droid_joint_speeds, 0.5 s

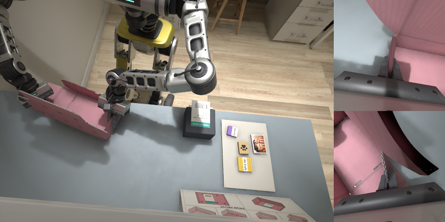R joints 78 58 -98 97 94 -42 -23, 501 -207 838, 30 45 -84, 83 -55 0, 2. L joints 89 25 -111 111 43 -72 95, 478 55 861, 59 -2 -81, -9 -100 -4, 9. Torso joints 385. Base. Camera 657 304 1586, -39 -7 -92, -30 95 5

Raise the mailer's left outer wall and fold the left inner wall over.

[0.00, -0.01, 0.00, -0.01, 0.01, 0.00, -0.01, 1.00, -0.11, -0.03, -0.04, -0.08, -0.11, 0.04, 0.03, 0.78, -0.001, 0.000, 0.000, 0.000]
